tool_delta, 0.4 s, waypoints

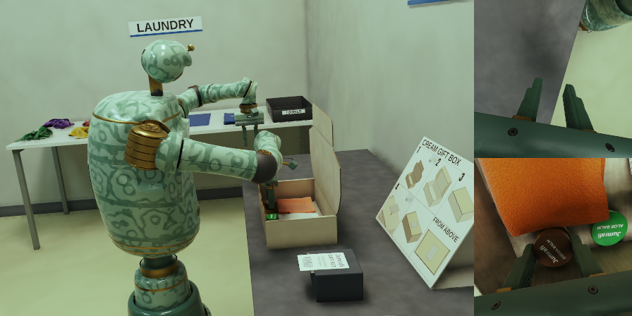R 70 595 1503, 0 100 -1, 2 -1 -100, 48. L 19 440 1751, 0 100 -1, -100 0 -1, 30. Base. Camera 638, -2 27 96, 100 8 0

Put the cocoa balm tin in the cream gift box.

R500500505500500500494 L500500500 B500500500
